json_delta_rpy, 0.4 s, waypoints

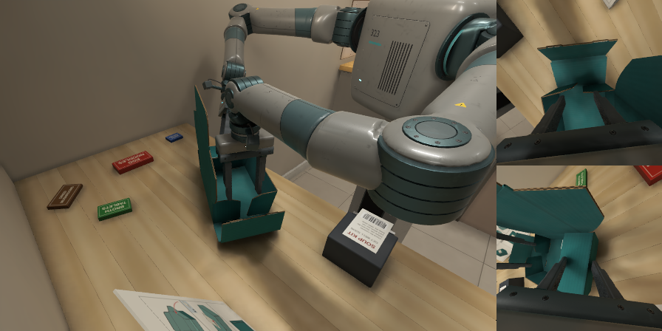R 560 -141 970, 31 55 -78, 0 -82 -58, 62. L 564 88 970, 1 0 -100, 100 0 1, 70. Base. Camera 727 563 1405, -28 -77 -57, -94 33 2

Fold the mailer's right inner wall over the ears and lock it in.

{"right": {"position": {"x": 0.2, "y": -0.1, "z": -0.9}, "rotation": {"roll": -0.1, "pitch": 0.0, "yaw": 0.0}}, "left": {"position": {"x": 0.5, "y": 3.7, "z": -5.5}, "rotation": {"roll": 0.2, "pitch": 0.5, "yaw": 0.1}}, "base": {"forward": 0.2, "left": -0.1, "turn_left": 0.0}}
